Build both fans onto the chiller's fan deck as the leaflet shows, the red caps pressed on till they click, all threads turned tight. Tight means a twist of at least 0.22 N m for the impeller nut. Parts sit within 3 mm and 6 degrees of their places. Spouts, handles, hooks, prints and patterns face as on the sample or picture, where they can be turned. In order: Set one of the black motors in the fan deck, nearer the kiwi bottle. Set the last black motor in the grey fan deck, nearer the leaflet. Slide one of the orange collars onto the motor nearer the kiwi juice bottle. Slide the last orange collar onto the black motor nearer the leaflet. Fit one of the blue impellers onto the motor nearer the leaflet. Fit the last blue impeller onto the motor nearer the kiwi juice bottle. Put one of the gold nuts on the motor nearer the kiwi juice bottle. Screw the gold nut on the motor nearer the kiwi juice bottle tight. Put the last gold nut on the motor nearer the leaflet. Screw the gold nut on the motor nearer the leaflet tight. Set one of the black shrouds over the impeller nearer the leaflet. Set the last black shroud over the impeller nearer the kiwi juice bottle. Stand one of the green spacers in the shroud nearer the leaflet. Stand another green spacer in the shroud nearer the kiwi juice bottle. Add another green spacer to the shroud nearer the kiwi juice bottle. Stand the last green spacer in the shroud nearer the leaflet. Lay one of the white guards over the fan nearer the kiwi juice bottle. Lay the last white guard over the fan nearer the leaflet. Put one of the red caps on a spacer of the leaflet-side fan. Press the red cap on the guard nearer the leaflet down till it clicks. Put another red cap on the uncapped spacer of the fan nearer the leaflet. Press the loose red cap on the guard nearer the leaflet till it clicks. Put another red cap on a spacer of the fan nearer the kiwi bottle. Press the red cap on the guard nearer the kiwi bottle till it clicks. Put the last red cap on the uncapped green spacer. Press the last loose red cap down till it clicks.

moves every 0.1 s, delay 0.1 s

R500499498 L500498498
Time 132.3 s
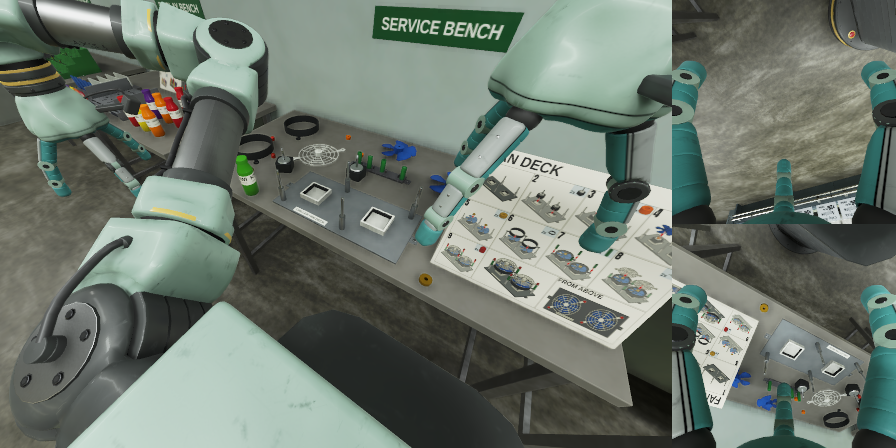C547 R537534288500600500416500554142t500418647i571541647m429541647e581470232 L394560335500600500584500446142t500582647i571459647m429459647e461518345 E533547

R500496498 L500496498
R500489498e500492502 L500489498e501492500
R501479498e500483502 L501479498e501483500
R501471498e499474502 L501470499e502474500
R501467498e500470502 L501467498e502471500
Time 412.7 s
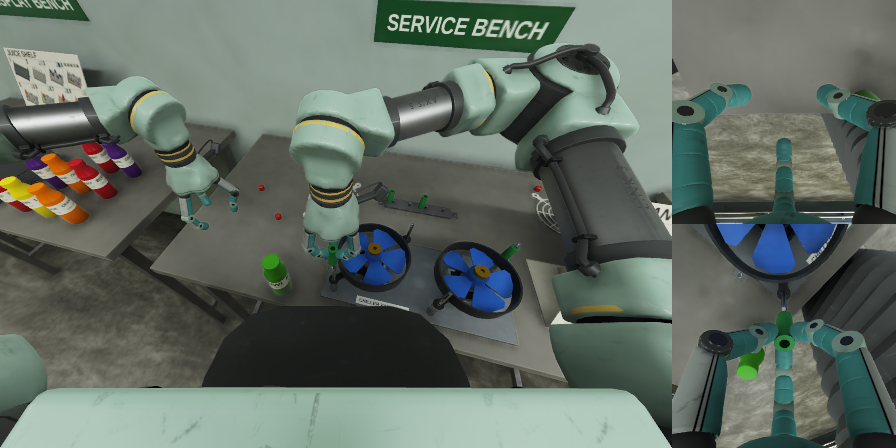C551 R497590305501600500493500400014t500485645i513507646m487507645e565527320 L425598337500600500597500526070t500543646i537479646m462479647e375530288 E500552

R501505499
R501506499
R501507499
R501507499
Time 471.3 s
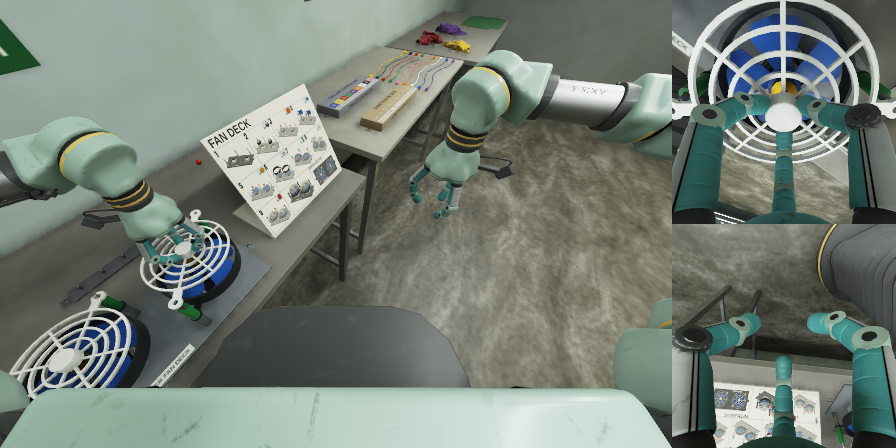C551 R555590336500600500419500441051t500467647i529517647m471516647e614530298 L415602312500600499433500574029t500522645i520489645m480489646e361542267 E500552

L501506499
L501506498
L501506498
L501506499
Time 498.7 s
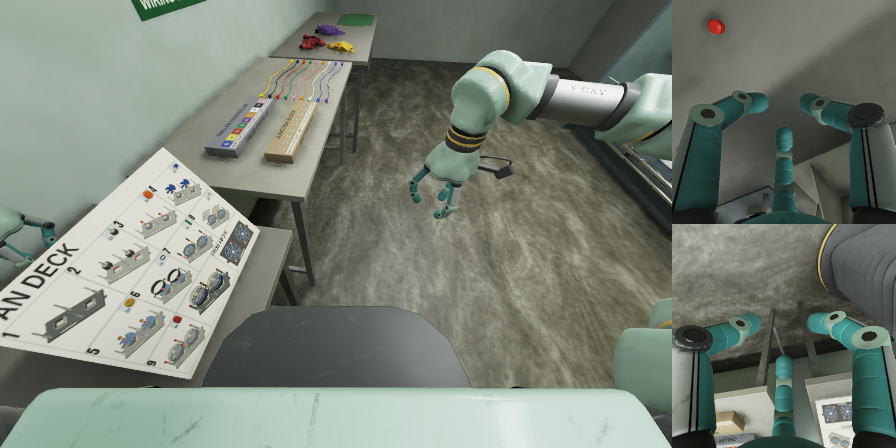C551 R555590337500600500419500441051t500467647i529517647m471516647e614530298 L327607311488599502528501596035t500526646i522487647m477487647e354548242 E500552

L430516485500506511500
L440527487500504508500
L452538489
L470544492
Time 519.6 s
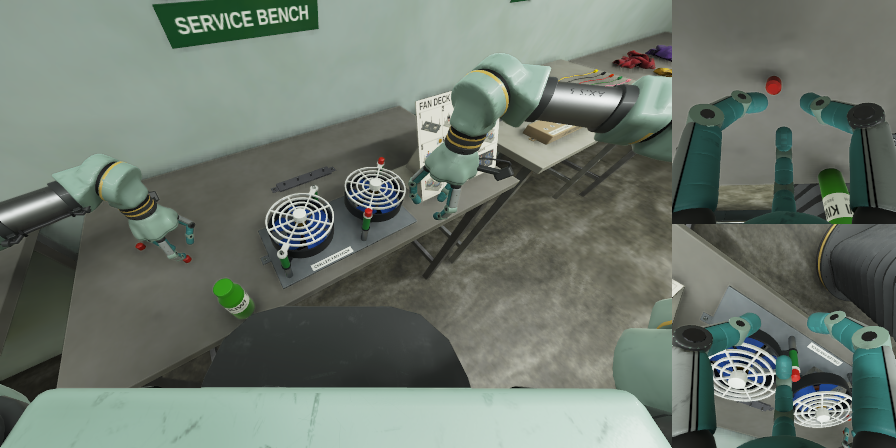C551 R555591336500600500419500441051t500467647i529517647m471516647e614530298 L390627328501600499554500584036t500526647i522487647m478487646e360556265 E500552

hold
hold
hold
hold
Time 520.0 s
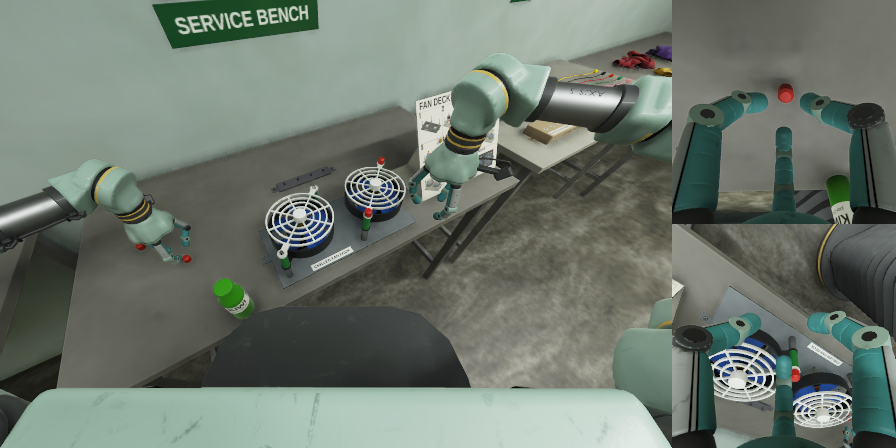C551 R555591336500600500419500441051t500467647i529517647m471516647e614530298 L389628328500600500554500584036t500526647i522487647m478487646e360556264 E500552

hold
hold
L501498499
L502498499
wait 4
L501505499
L502513499
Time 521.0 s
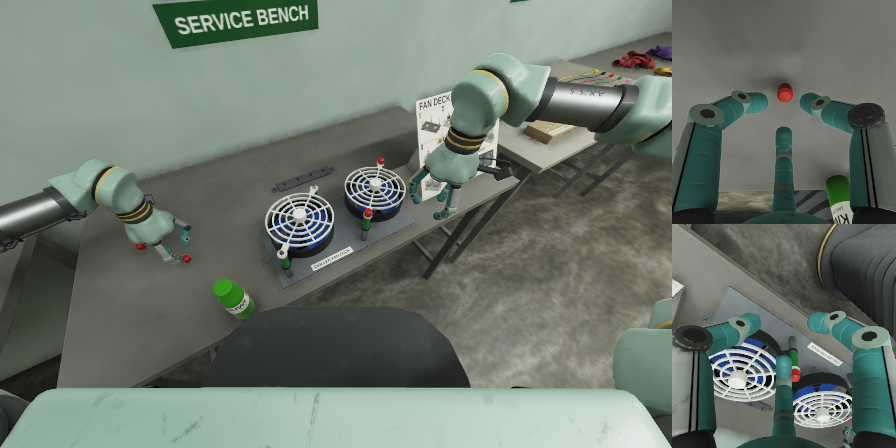C551 R555591336500600500419500441051t500467647i529517647m471516647e614530298 L389628328500600500554500584036t500526647i522487647m478487646e360556264 E500552

L502522500
L502527500t500496500i496502500m503502500
L502525500t500488500i489506500m510506500
L501519499m510506500
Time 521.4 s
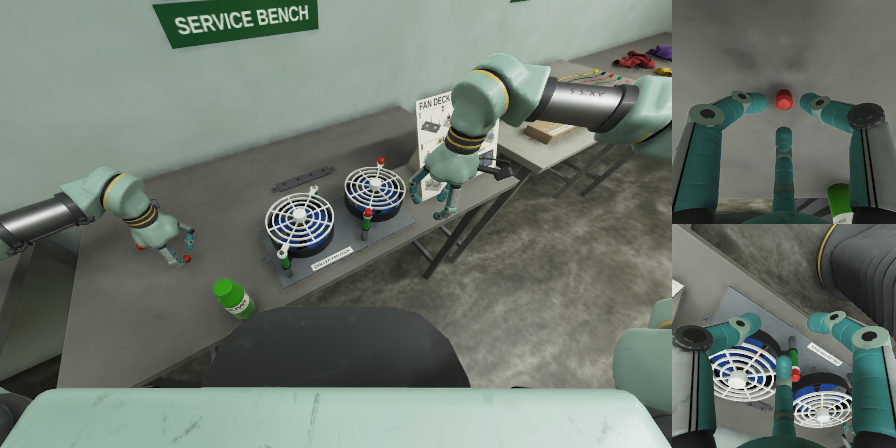C551 R555591336500600500419500441051t500467647i529517647m471516647e614530298 L390634328500600500554500584035t500525647i522487647m478487646e360558265 E500552

Lt500497499i495503498m504503498
Lt500498500i497502500m502501500
L501502498t500496499i495503498m504502498
Lt500491497i491505496m509504497
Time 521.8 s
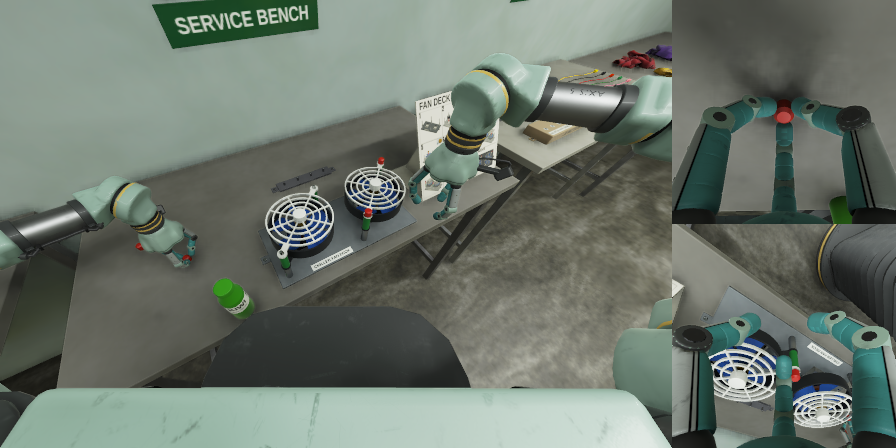C551 R555591336500600500419500441051t500467647i529517647m471516647e614530298 L390639328500600500554500584018t500517646i514492647m485492646e361560266 E500552

Lt500489495i487508493m513507493
hold
hold
L507492498500501500500t500491496m512507494
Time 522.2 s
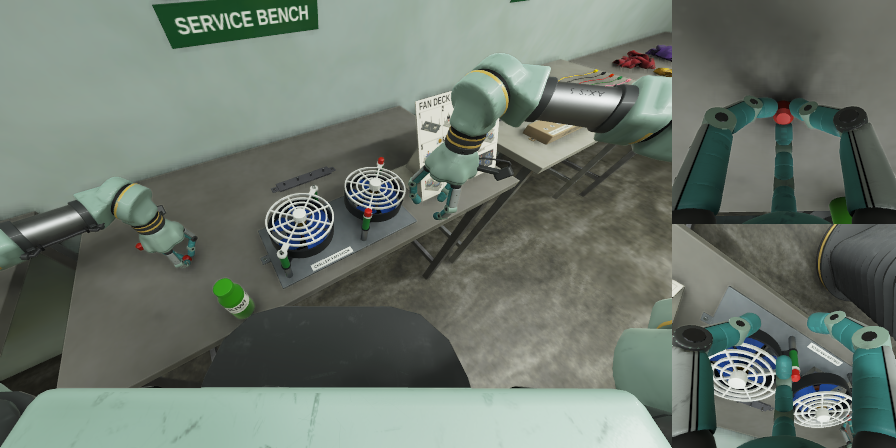C551 R555591336500600500419500441051t500467647i529517647m471516647e614530298 L390639328500600500554500584015t500515646i513492646m486492646e361560266 E500552

L516484496500502500500
L531474494500506500500
L545467492500509500500
L555463490500513500500
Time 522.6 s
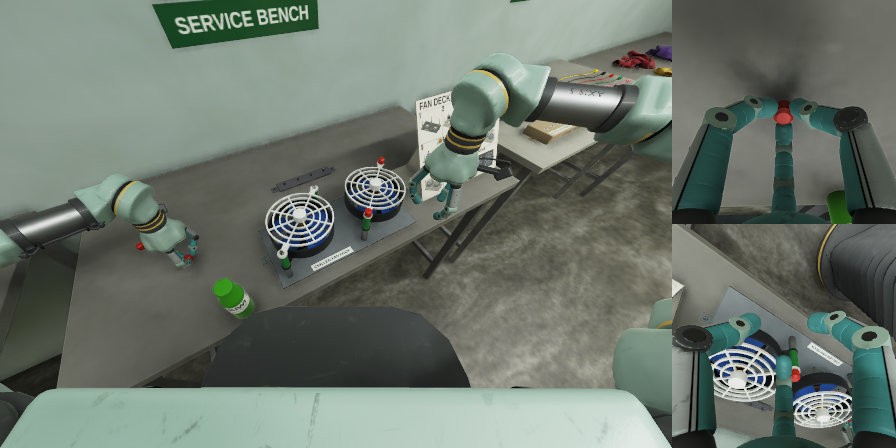C551 R555591336500600500419500441051t500467647i529517647m471516647e614530298 L395635327500600500557500582015t500515646i513492646m486492646e361559267 E500552

L561462489500516500500
L563462488500518500500
L563463488500518500500
L563464488500518500500
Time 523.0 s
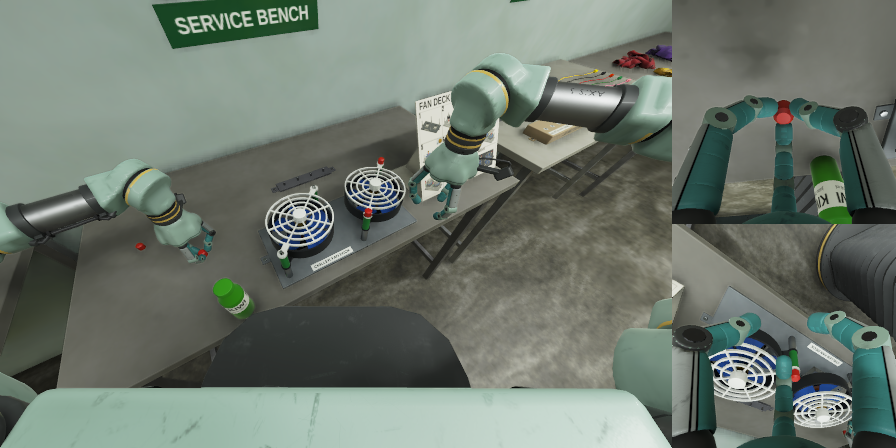C551 R555591336500600500419500441051t500467647i529517647m471516647e614530298 L413623324500600501569500572015t500515646i513492646m486492646e365556275 E500552

L563465488500518500500
L564465488500519500500
L564466488500519500500
L565466488500519499500
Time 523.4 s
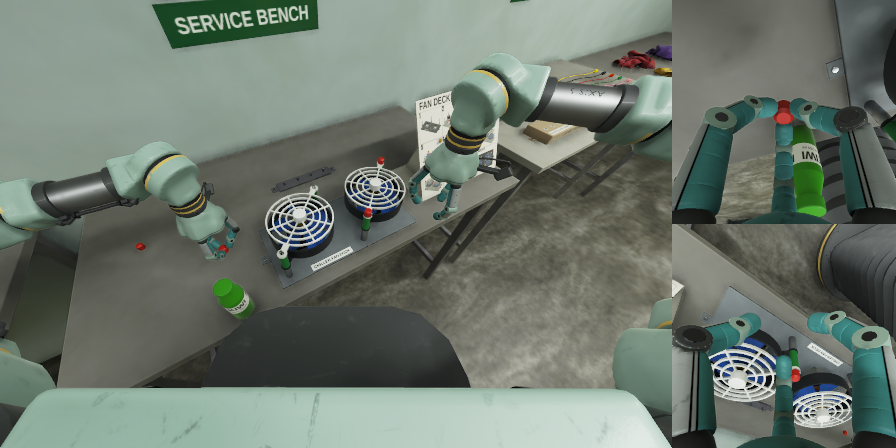C551 R555591336500600500419500441051t500467647i529517647m471516647e614530298 L430614321500600501581500559015t500515646i513492646m486492646e370554284 E500552

L565467488500518499500
L565469487500517500500
L563472487500516500500
L555479489500513500500i488506493m511508494
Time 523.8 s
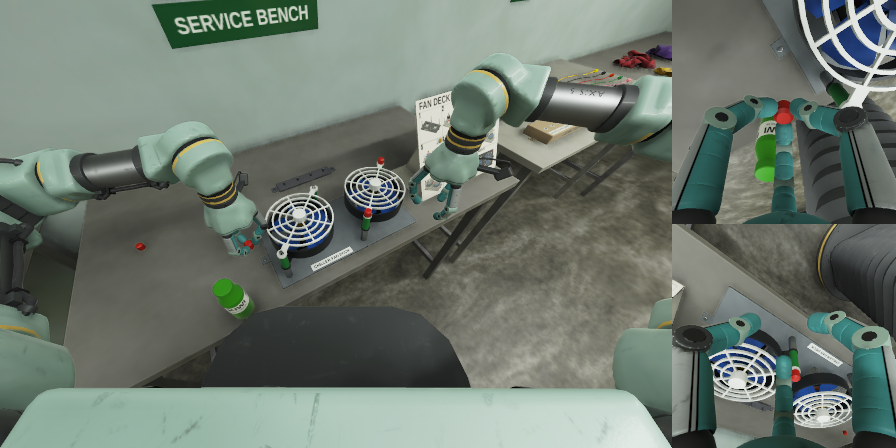C551 R555591336500600500419500441051t500467647i529517647m471516647e613530297 L452603318500600501592499540015t500515646i513492646m486492646e386549302 E500552

L544487491500510500500
L528494493
L515497496
L505498498500501499500
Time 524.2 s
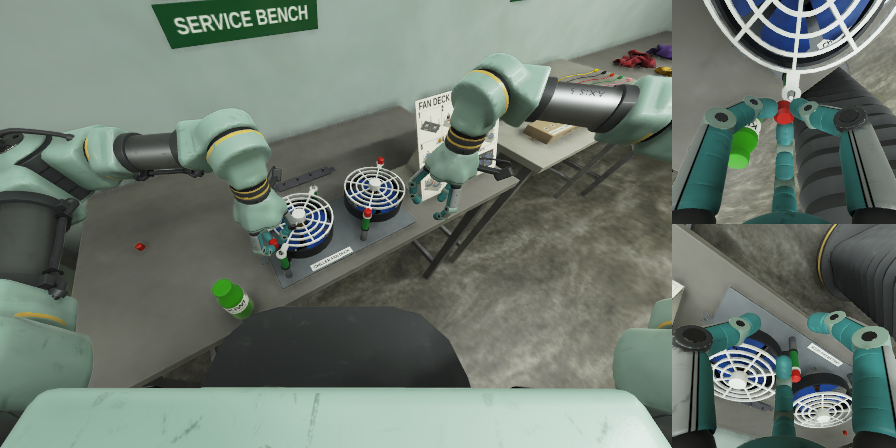C551 R555591336500600500419500441051t500467647i529517647m471516647e613530297 L465599315500600501595500531015t500515646i513492646m486493646e395547309 E500552

hold
hold
hold
hold
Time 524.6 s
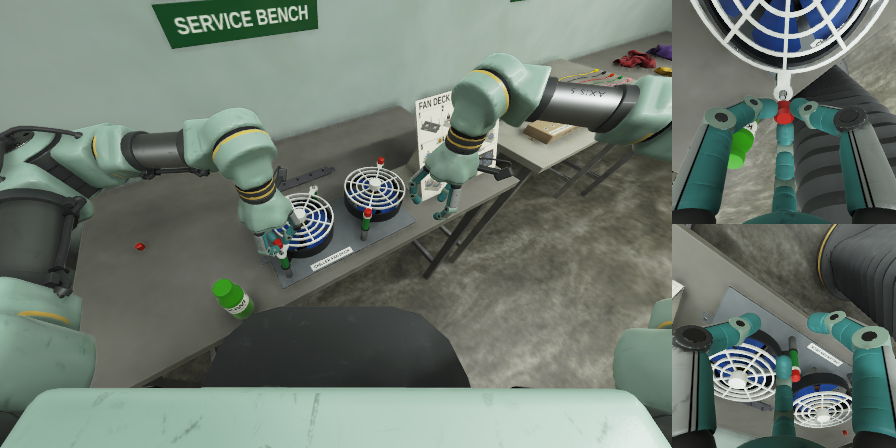C551 R555591336500600500419500441051t500467647i529517647m471516647e613530297 L466599315500600501595499530015t500515646i512492646m485493646e397547309 E500552

Lt500490495i489507494m512506494
hold
L499500498
hold
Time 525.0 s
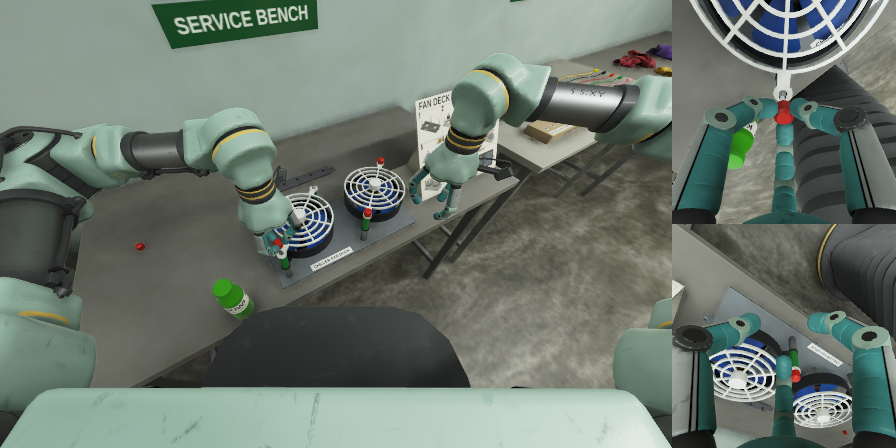C551 R555591336500600500419500441051t500467647i529517647m471516647e613530297 L466599315501600501595499530015t500515646i513492646m486492646e396547309 E500552

hold
L499499499
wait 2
L499500499
L499502499
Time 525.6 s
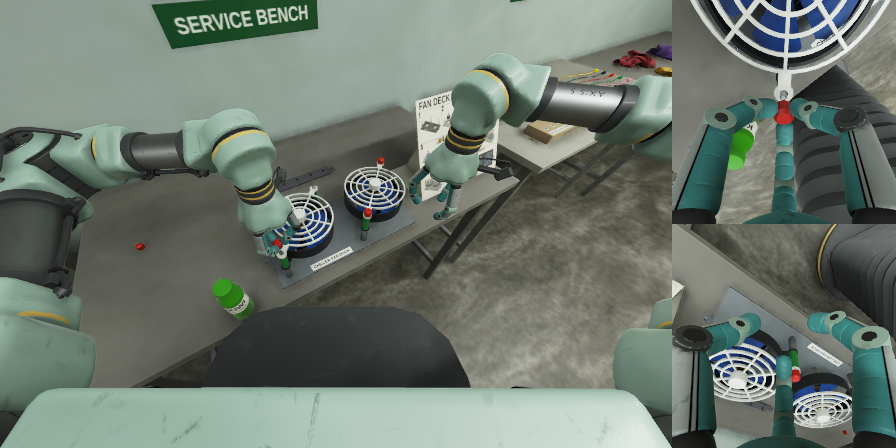C551 R555591336500600500419500441051t500467647i529517647m471516647e613530297 L466599315501600501595499530015t500515646i513492646m486492646e396547309 E500552

L499505499499500500500
L499506499
L499507499
L500507499
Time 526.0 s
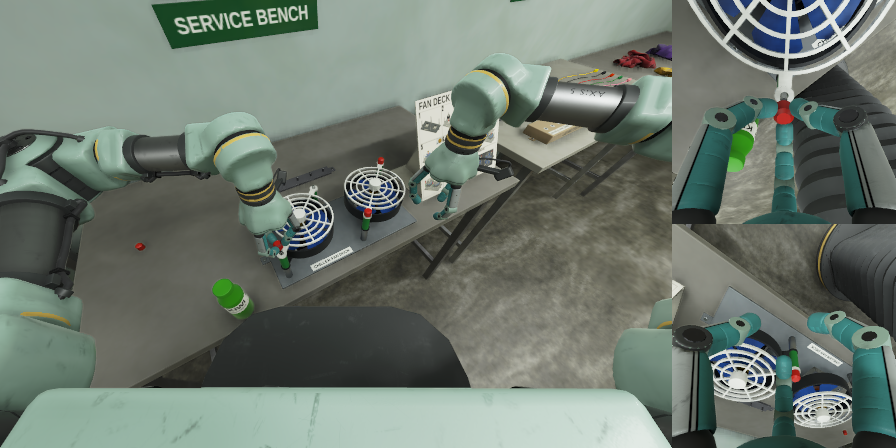C551 R555591336500600500419500441051t500467647i529517647m471516647e613530297 L466601315501600500595499530015t500515646i513492646m486492646e396548309 E500552

L500507499i490507495m512506494
L500507499499500500500
L500507499
L500507499
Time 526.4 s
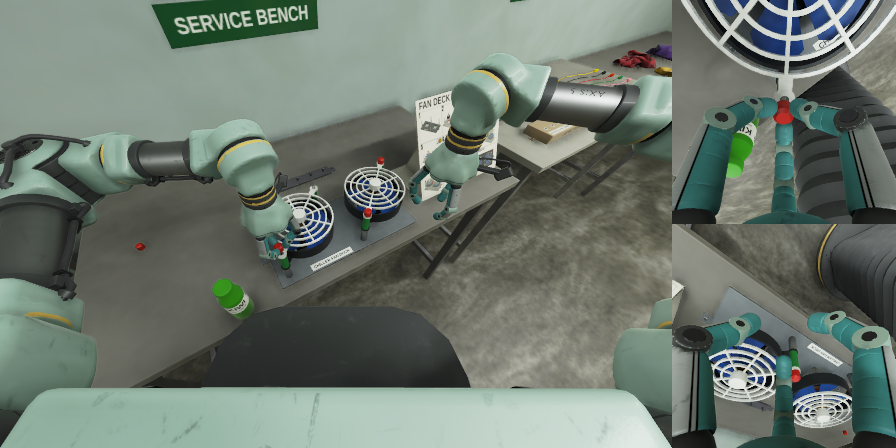C551 R555591336500600500419500441051t500467647i529517647m471516647e613530297 L466604315500600499595500530015t500514646i513492647m486492646e396550309 E500552

L499507498
L499507498
L499506498
L500505499
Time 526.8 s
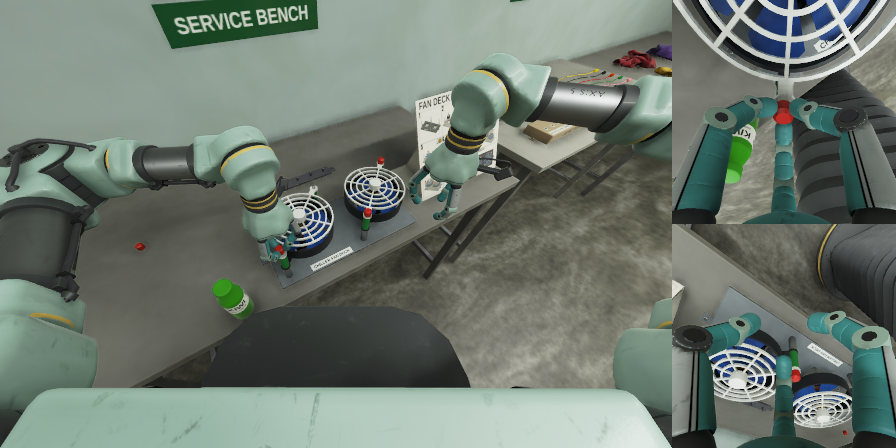C551 R555591336500600500419500441051t500467647i529517647m471516647e613530297 L466606315500600499595500530015t500514646i513492647m486492646e396552309 E500552

L500502499
hold
hold
L499500499t500492496i490506495m509506495
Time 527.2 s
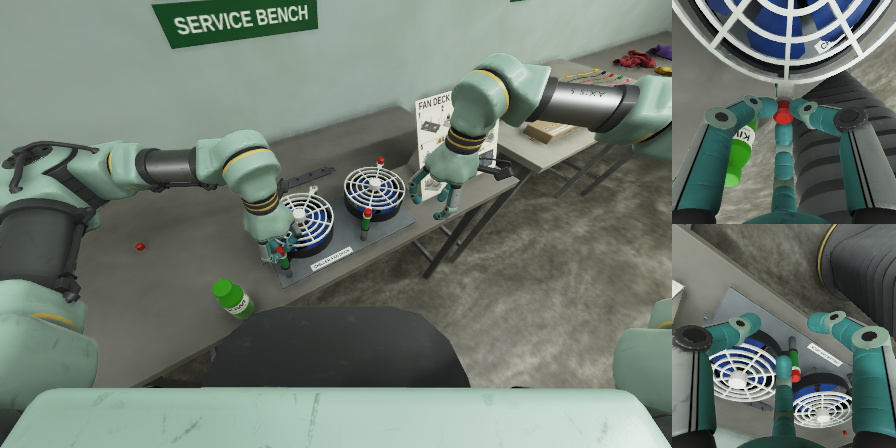C551 R555591336500600500419500441051t500467647i529517647m471516647e613530297 L466607315500600499595500530015t500514646i513492647m486492646e396552309 E500552

Lt500497499i496502499m504502499
L499499499t500501500i501500500m499500500
L499496499t500502500i502499500m498499500
L499491499t500503500i503498500m497498500
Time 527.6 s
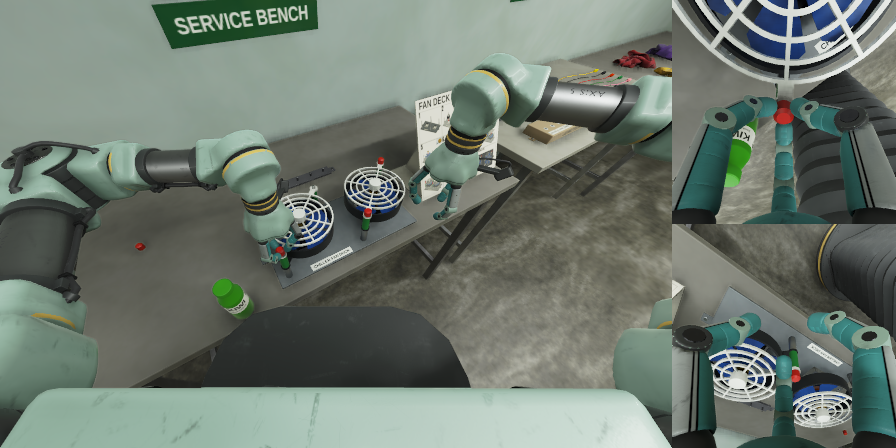C551 R555591336500600500419500441051t500467647i529517647m471516647e613530297 L466607315500600499595500530017t500516647i514492647m485491647e396552309 E500552

L499486498501500500500t500503500i503498500m497498500
L499483498
L499483497t500496500i496503500m504502500
Li495503500m507504500
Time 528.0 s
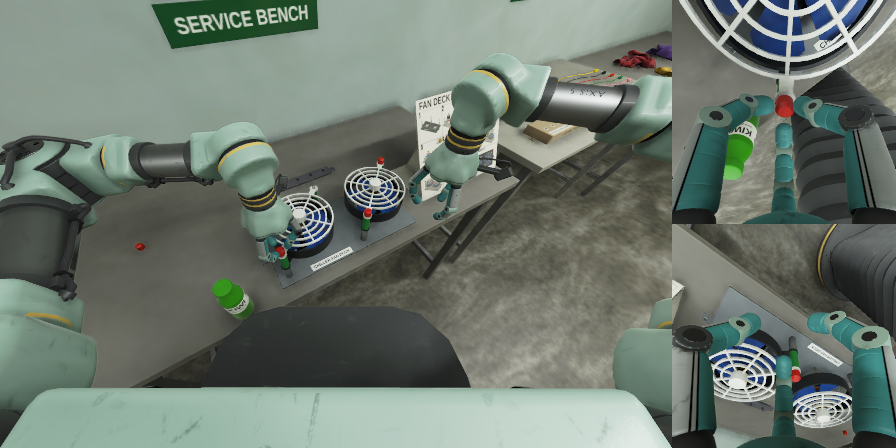C551 R555591336500600500419500441051t500467647i529517647m471516647e613530297 L466603315500600500595500530023t500518647i517490647m483490647e396549309 E500552

L500494498501500500500t500495500m506504500
L500500499t500495500i495503500m504503500
L500505499t500498499i496503498m503502498
L500508499t500488494i484509490m515509491
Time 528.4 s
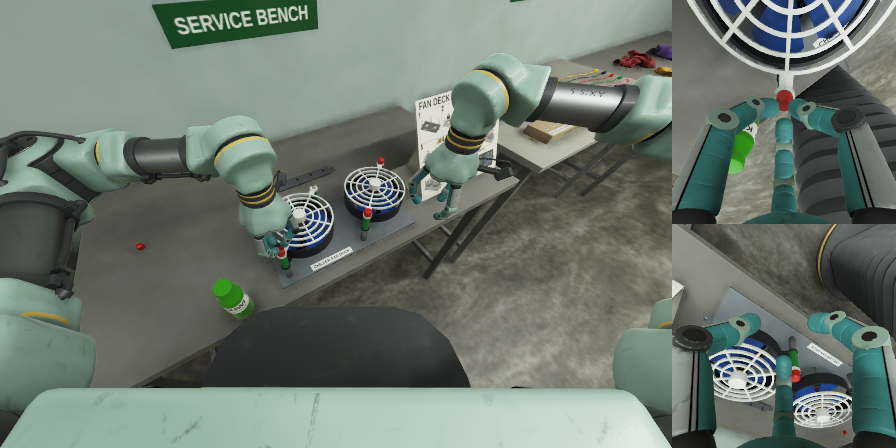C551 R555591336500600500419500441051t500467647i529517647m471516647e613530297 L466602315500600500595500530010t500513647i511493647m488494647e396548309 E500552

L500511499t500496498i494503497m505503497
L500513498t500488494i485508491m515508491
L499514498t500495498i493504497m507503497
L499516498t500501501i500499501m499499501
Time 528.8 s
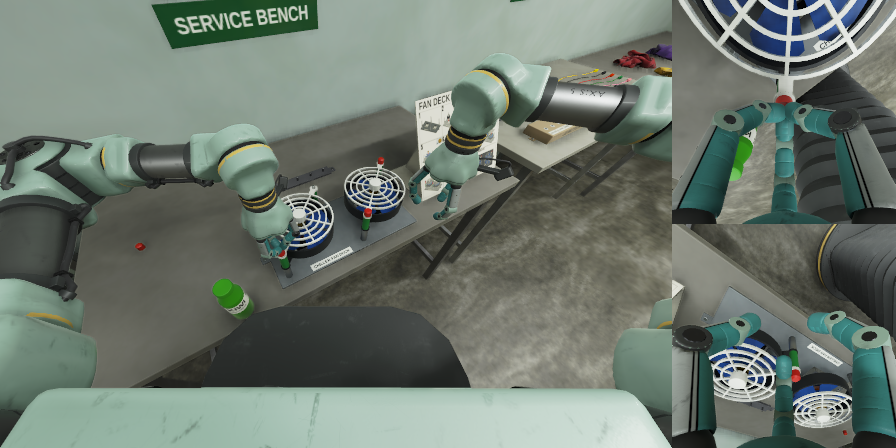C551 R555591336500600500419500441051t500467647i529517647m471516647e613530297 L466604315501600501595499530000t500508644i505497643m494497643e396550309 E500552

L499518498t500493496i491505495m509504495
L499518499t500484491i481510487m519510487
Lt500481488i478512483m522512484
Lt500485492i482510489m518509489
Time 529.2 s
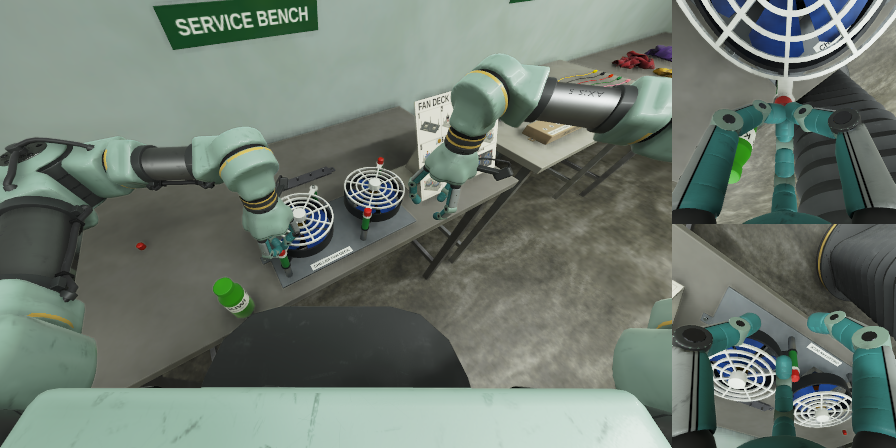C551 R555591337500600500419500441051t500467647i529517647m471516647e613530299 L466605316501600502595499530000t500508644i505497642m494498642e396551310 E500552

Lt500490494i487507493m513506493
Lt500494497i492504497m508504497
Lt500498500i497502501m503501501
L498514498t500500501i499500502m501499502
L498505498t500499500
L497493498m501499502
L491477499t500503500i503497503m497497503
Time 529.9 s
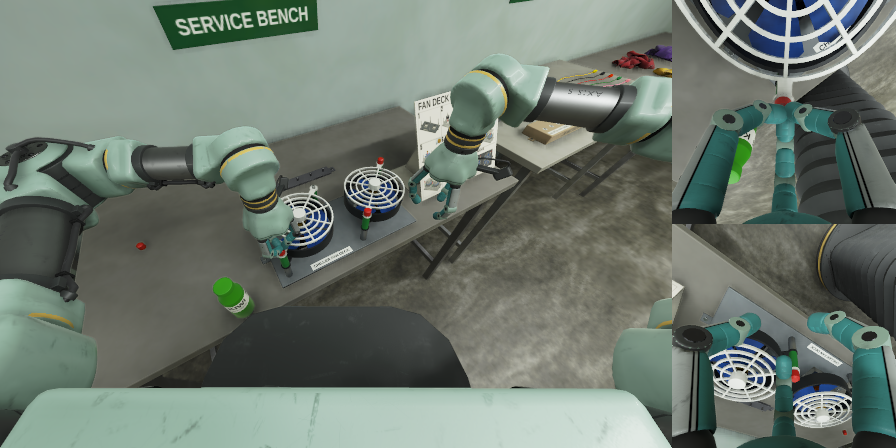C551 R555591337500600500419500441051t500467647i529517647m471516647e613530299 L466605316501600501595499530000t500509645i505498642m494498641e396551310 E500552

L482464501t500510501i511493503m490493503
L465466504500499500500t500515502i515491503m486491503
L449480507t500514501i514492502m487492502
L436497509500498500500
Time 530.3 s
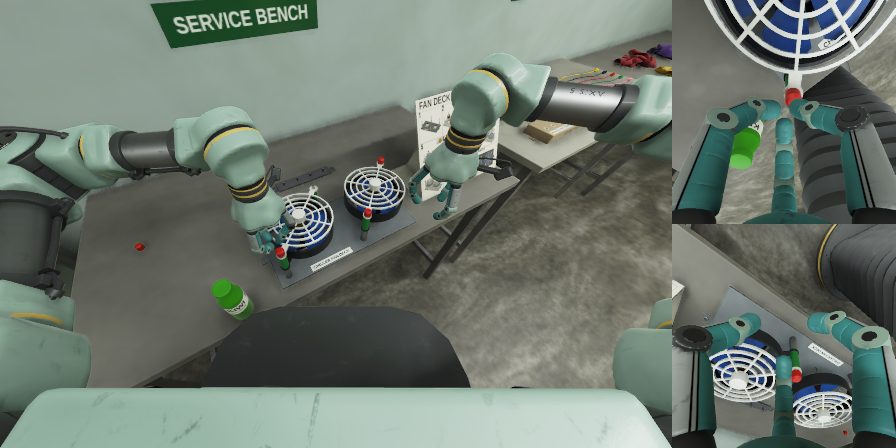C552 R555591336500600500419500441051t500467647i529517647m471516647e613530297 L460597316500600500595500530022t500520646i516491646m484491646e389544304 E500552

L430507512500497500500t500503500
L428513513500497500500
L428516513500497500500m499499500
L429517513500497501500
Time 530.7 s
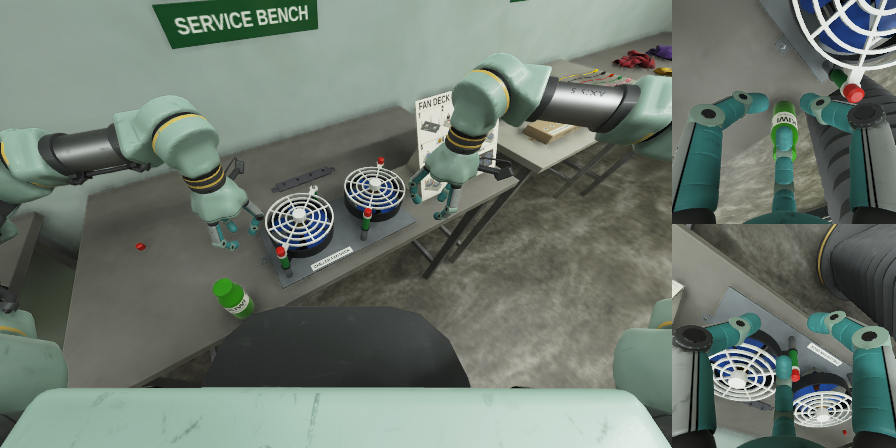C551 R555591336500600500419500441051t500467647i529517647m471516647e614530298 L439599320501600500594499533035t500526647i522487647m478488646e374544289 E500552

L430518512500497501500
L430518512500496501500
L430519512
L430520512501496500500
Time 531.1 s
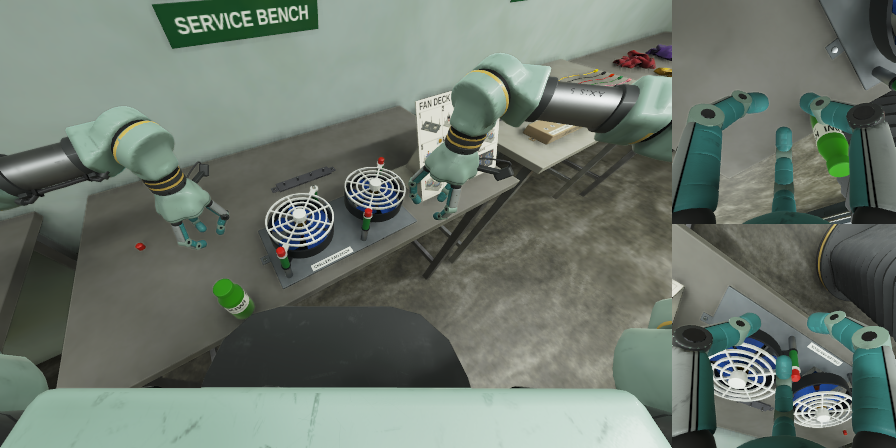C551 R555591336500600500419500441051t500467647i529517647m471516647e614530297 L420604324500600500593500536035t500526647i522487647m478487646e366546279 E500552

L430520512
L430521512501496501500
L431521513
L431521512500496501500
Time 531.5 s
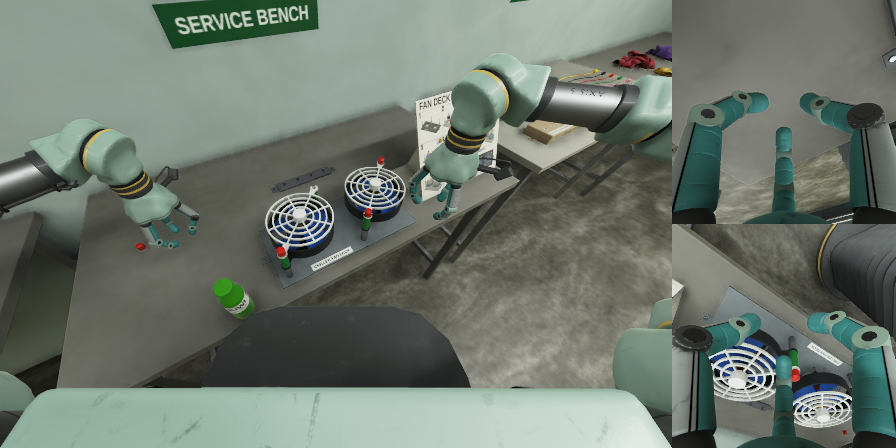C551 R555591336500600500419500441051t500467647i529517647m471516647e614530298 L396611329501600500592499540035t500526647i522487647m478487647e360548267 E500552

L431521512
L432521512500497500500
L432522512501497501500
L432523512501496501500
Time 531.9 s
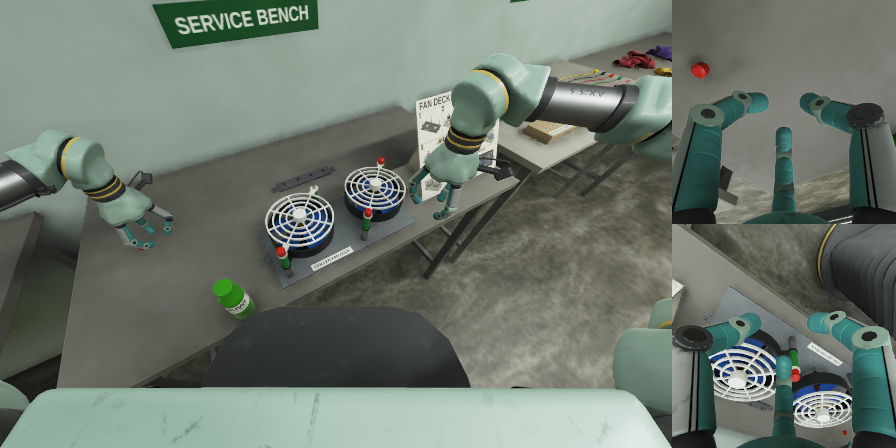C551 R555591336500600500419500441051t500467647i529517647m471516647e614530298 L375618333501600499590500543035t500526647i522487647m478487647e359550265 E500552

L434523512
L444521510
L456518507500498501500
L473511504
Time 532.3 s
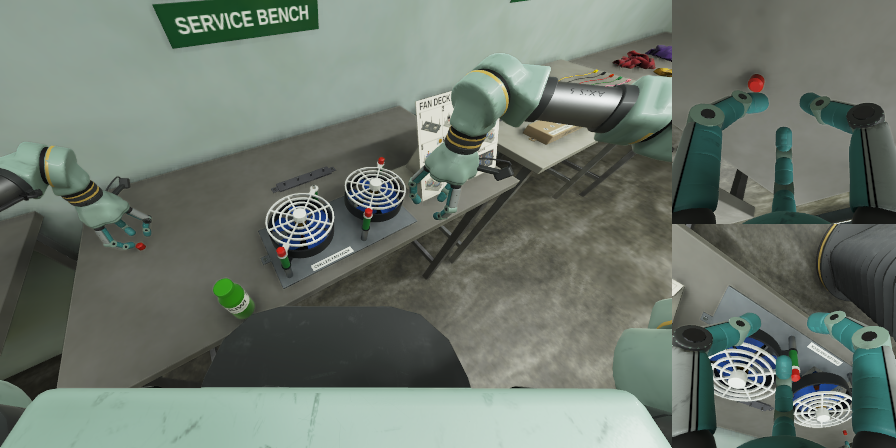C551 R555591336500600500419500441051t500467647i529517647m471516647e614530298 L357625337501600500589500545035t500526647i522487647m478487647e361553267 E500552

L486505501
hold
hold
hold
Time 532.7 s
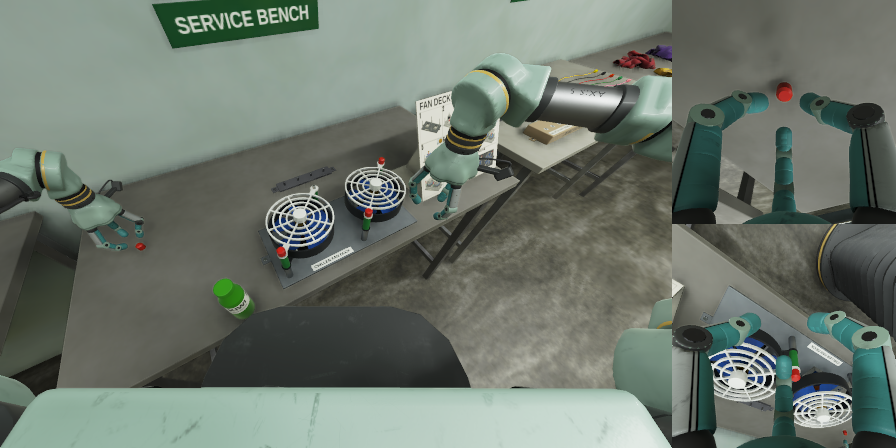C551 R555591336500600500419500441051t500467647i529517647m471516647e614530297 L350628338500600500589500546035t500526647i522487647m478487647e362554270 E500552

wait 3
L502498499
hold
hold
L502498499
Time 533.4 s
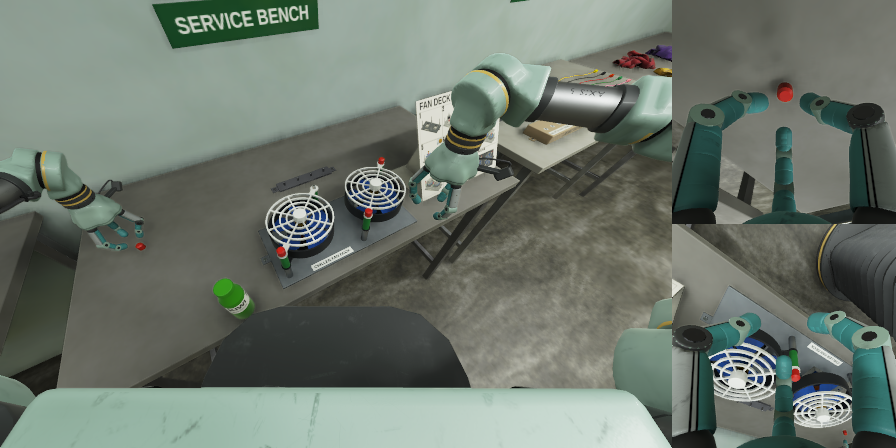C551 R555591336500600500419500441051t500467647i529517647m471516647e614530297 L350628338500600500589500547035t500526647i522487647m478487647e362554270 E500552

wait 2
L502505499
L502512500
L502521500
L502526500t500496500i496502500m503502500
